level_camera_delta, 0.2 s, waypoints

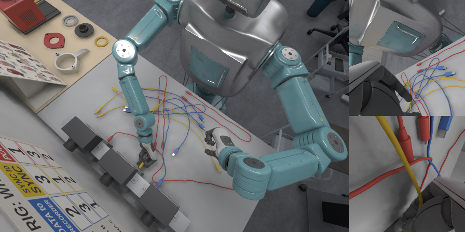R -125 791 66, -59 53 -61, 80 31 -51, 0, tips 11 48 121, 20 33 117, 6 46 61. L 135 555 115, -31 95 1, -5 0 -100, 12, tips 15 -28 124, 15 -66 126, 6 -43 74. Base. Camera 809, 4 93 37, 100 -4 0

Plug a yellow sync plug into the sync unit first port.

R503501503501500500501t504490502i496522507m500497510 L500501499500500500501t500500500i500500500m500499500 B500500500
